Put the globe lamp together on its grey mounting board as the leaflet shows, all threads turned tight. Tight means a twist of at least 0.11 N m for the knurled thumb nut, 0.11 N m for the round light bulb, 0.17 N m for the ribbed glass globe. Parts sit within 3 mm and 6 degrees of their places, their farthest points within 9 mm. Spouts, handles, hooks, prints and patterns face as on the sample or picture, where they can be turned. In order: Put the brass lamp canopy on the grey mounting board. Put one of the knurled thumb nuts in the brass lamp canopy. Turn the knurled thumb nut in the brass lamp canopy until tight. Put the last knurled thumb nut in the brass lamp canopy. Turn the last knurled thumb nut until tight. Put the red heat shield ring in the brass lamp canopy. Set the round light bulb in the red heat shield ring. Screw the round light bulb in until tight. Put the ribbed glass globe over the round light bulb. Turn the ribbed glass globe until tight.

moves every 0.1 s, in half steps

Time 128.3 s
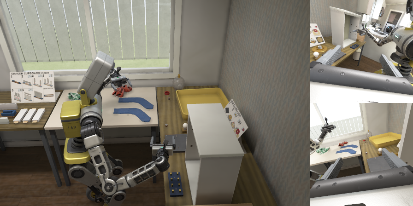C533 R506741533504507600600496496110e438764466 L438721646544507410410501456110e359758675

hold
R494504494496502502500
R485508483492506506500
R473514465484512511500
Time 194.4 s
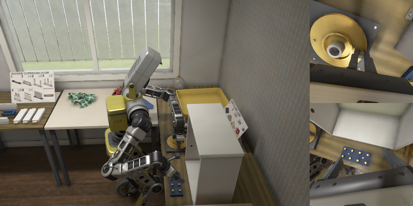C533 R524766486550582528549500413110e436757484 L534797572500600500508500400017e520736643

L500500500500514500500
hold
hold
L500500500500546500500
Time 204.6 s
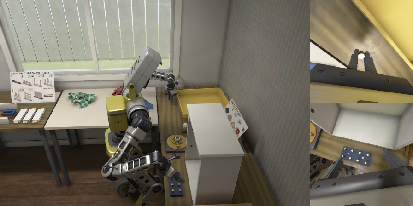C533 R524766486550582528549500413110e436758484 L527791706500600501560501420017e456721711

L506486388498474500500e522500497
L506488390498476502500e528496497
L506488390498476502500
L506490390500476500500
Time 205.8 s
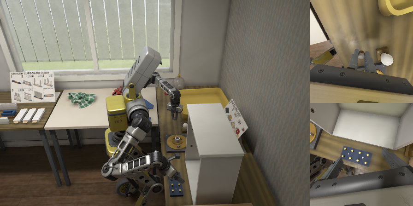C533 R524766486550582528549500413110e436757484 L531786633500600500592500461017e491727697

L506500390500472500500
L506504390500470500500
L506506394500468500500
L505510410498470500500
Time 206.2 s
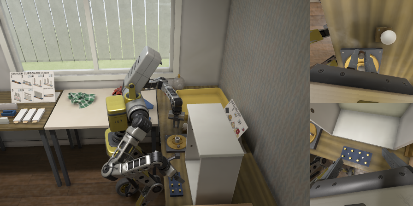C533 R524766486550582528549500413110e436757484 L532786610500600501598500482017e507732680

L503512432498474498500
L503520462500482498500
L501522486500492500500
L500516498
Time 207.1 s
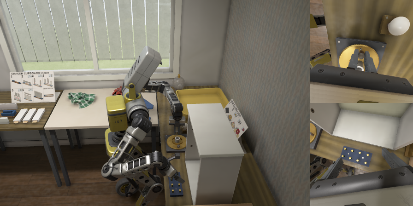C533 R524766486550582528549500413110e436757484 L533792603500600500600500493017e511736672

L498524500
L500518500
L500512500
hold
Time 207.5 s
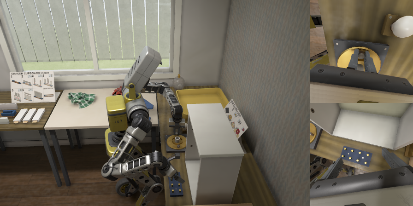C533 R524766486550582528549500413110e436757484 L533796603500600500600500493017e510738672

hold
L500502500500544500500
L500502500500590500500
L500502500500608500500
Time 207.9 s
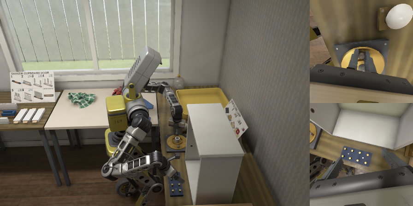C533 R524766486550582528549500413110e436757484 L533796603500600500592500462017e511736672

L500502500500610500500e510474498
L500502500500610500500
L500502500500608500500
L500502500500608500500
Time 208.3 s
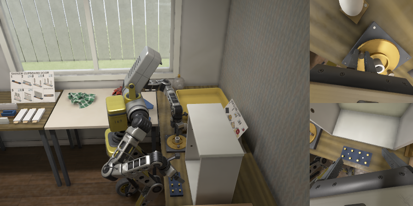C533 R524766486550582528549500413110e436758484 L533796603500600500536500407017e512731672

L500502500500608500500
L500502500500610500500
L500502500500610500500
L500502500500608500500
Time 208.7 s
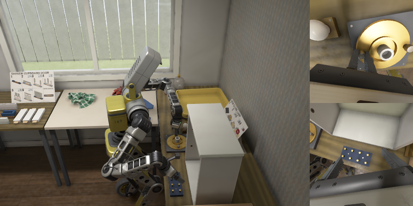C533 R524766486550582528549500413110e436758484 L533796603500600500458500409017e513728671

L500504500500608500500
L500504500502610500500
L500504500502610500500e506480496
L500504500500608500500
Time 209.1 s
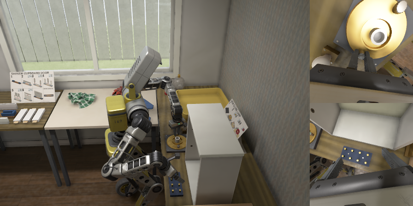C533 R524766486550582528549500413110e436757484 L533796603500600500405500468017e514725671

L500504500500608500500
L500504500502608500500
L500504500502610500500
L500504500500610500500
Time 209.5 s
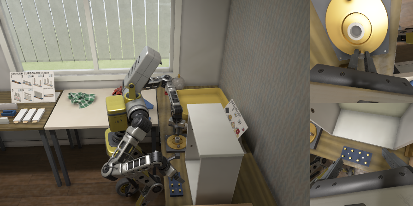C533 R524766486550582528549500413110e436757484 L532796603500600500411500546017e515722670

L500504502500610500500
L500504502502608500500
L500504502502608500500
L500504500500610500500
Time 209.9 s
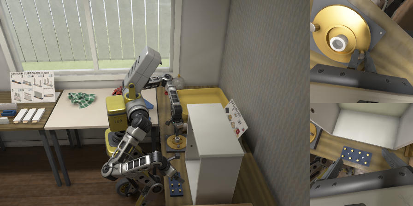C533 R524766486550582528549500413110e436757484 L532796603500600500471500596017e516719670

L502504500500610500500
L502504500502608500500
L502504500500608500500e504486494
L502504500500610500500
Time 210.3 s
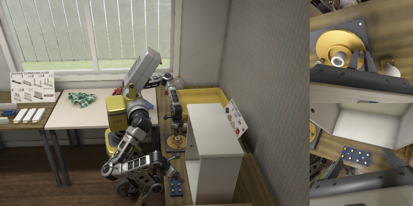C533 R524766486550582528549500413110e436757484 L532796603500600500549500587017e516717669

L502504500500604500500
L502504500500578500500
L500504500500548500500
L500504500500522500500
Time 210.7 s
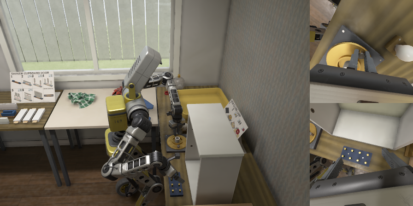C533 R524766486550582528549500413110e436757484 L532796603500600500589500546017e516715669

hold
hold
L502504498500500500510
L502504498500492500509
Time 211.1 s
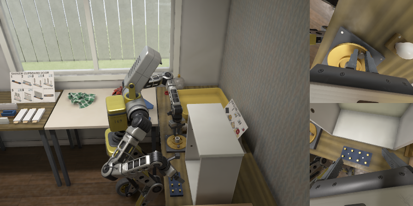C533 R524766486550582528549500413110e436757484 L532796603500600500590500543020e516715669

L500502498500454500500
L500498500500412498500
L500498500500394498500
L500500500500390500500e500502500
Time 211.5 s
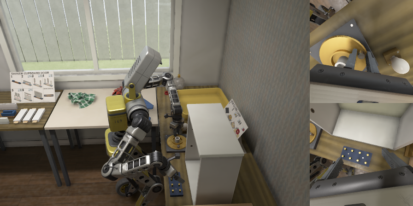C533 R524766486550582528549500413110e436757484 L533796603500600500557500582026e516717669

L500500500500390500500
L506500498500390498500
L504500498500390500500
L500500500500388500500
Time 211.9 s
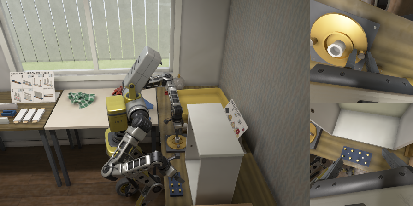C533 R524766486550582528549500413110e436758484 L532796603500600501479499598026e516718669

L502500498500388498500
L506500498498390498500
L502500500498390500500
L500500500500390498500
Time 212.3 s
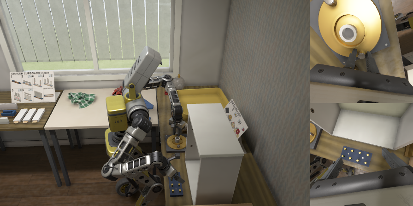C533 R524766486550582528549500413110e436758484 L533796603500600500414500552026e515721670

L500500500500390498500
L500500500500390500500
L500500500500390500500
L500500500500390500500e498510500
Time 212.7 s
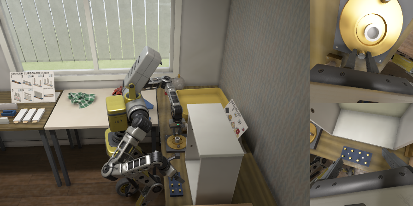C533 R524766486550582528549500413110e436758484 L533796603500600500404500473026e514725671

L500500500500390500500
L500500500500390500500
L500502500500390500500
L500500500500390500500
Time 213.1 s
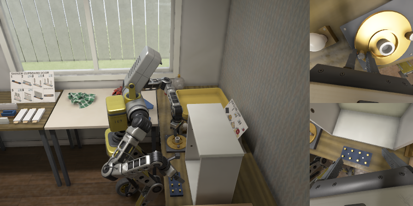C533 R524766486550582528549500413110e436757484 L532796603499600500453500412026e514728671

L502500498500388498500
L506500498500388498500
L500500498500390500500e496516500
L502500498500390498500
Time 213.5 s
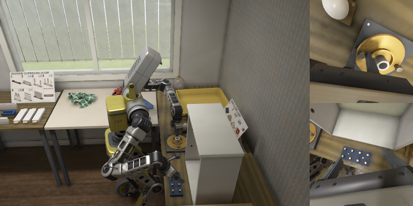C533 R524766486550582528549500413110e436758484 L532796603499600500532501405026e512732672

L504500498500390498500
L508500498500388498500
L500500500500390500500
L498500500500396498500e494514502
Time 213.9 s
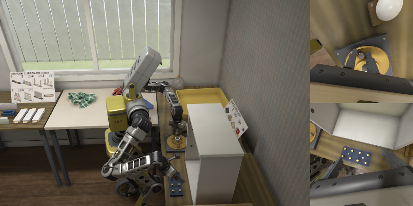C533 R524766486550582528549500413110e436758484 L533796603500600500591500459026e511736671

L500500500500422498500
L500500500500452500500
L500500500500478502500
hold
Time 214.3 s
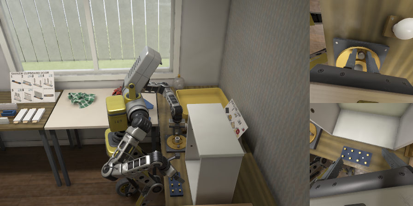C533 R524766486550582528549500413110e436758484 L533796603500600500600500498026e510738671

L500500498500500500500
L500500498500500500483
hold
hold
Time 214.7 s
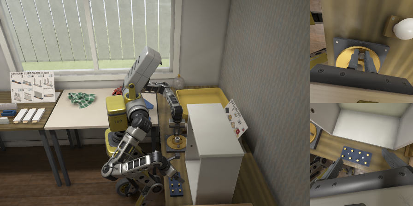C533 R524766486550582528549500413110e436758484 L533796603500600500600500499017e510738671

hold
L500500500500508500500
L500500500500546500500
L500500500500588500500
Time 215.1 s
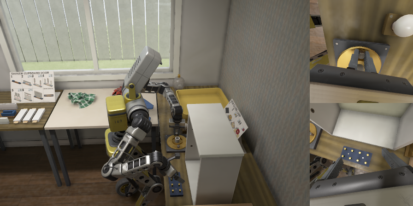C533 R524766486550582528549500413110e436758484 L533796603500600500599500485016e511737671

L500500500500608500500
L500500500500610500500
L500500500500610500500
L500500500500612500500
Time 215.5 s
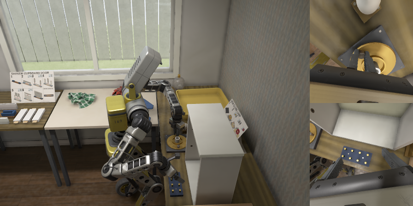C533 R524766486550582528549500413110e436758484 L532796603500600500558500418016e512733671

L502500500500612500500e508474500
L502500500500612500500
L502500500500612500500
L502500500500612500500
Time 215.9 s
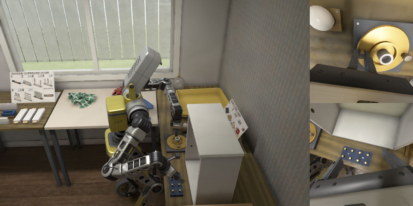C533 R524766486550582528549500413110e436758484 L532796603500600500479500402016e513729671

L502500500500612500500
L502500500500610502500
L502500500500610500500
L500500500500612500500
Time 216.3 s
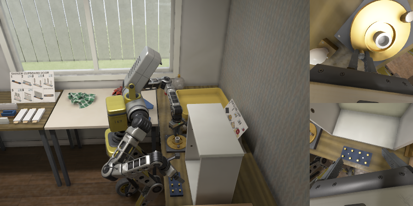C533 R524766486550582528549500413110e436758484 L533796603500600500414500449016e514725671

L500500500502612500500
L500502500502612500500e506480494
L500502500502612500500
L500502500502612500500
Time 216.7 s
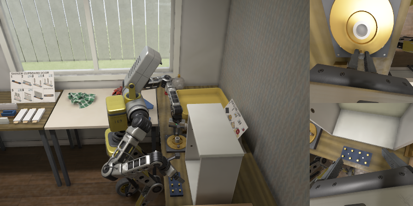C533 R524766486550582528549500413110e436757484 L533796603500600500404500529016e515722670

L500502500502612500500
L500502500502612500500
L500502500502612500500
L500502500502612500500
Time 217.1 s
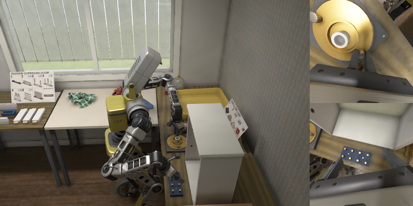C533 R524766486550582528549500413110e436757484 L533796603500600500457500590016e516719670

L500502500502612500500
L500502500502612500500
L500502500502612500500
L500502500500610500500
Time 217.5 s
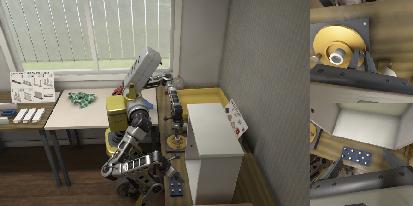C533 R524766486550582528549500413110e436757484 L533796603500600500537500593016e516717669

L500502500500610500500
L500502500500606500500e504484494
L500502500500580500500
L500502500500548498500
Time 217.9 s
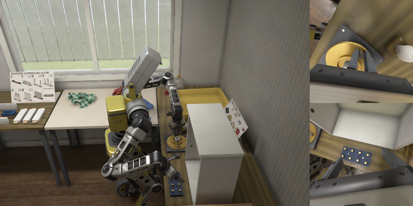C533 R524766486550582528549500413110e436758484 L533796603500600500589500545016e517715668

L500502500500522498500
hold
hold
L500502502500500500510
